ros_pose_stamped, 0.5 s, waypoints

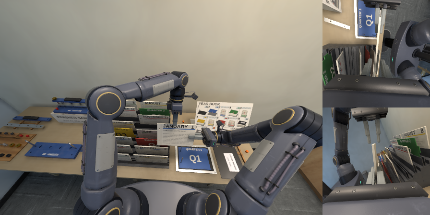R 382 -144 1056, 0 100 0, 93 0 -38, 5. L 413 -49 1137, -34 0 -94, -94 0 34, 26. Base. Camera 55 3 1595, 71 4 -70, 5 -100 0
right_pose: {position: {x: 0.3820, y: -0.1435, z: 1.0563}, orientation: {x: -0.588, y: -0.395, z: -0.396, w: 0.585}}
right_gripper: {position: 0.0046}
left_pose: {position: {x: 0.4129, y: -0.0493, z: 1.1367}, orientation: {x: 0.695, y: -0.698, z: -0.124, w: 0.122}}
left_gripper: {position: 0.0256}
base: {forward: 0.0000, left: 0.0000, turn_left: 0.000}

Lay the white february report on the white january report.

right_pose: {position: {x: 0.3635, y: -0.2569, z: 1.0131}, orientation: {x: -0.710, y: -0.222, z: -0.221, w: 0.631}}
right_gripper: {position: 0.0000}
left_pose: {position: {x: 0.4103, y: 0.1254, z: 1.1008}, orientation: {x: 0.703, y: -0.705, z: -0.065, w: 0.063}}
base: {forward: 0.0000, left: -0.0001, turn_left: 0.000}
